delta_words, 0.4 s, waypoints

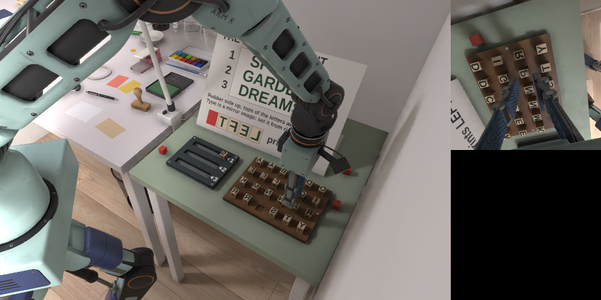R 154 606 455, 0 100 0, -55 0 -83, 28. Base. Camera 673, 0 71 70, 100 1 0

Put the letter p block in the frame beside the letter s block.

R right 4 down 1 near 4 tipaway 0 B500500500
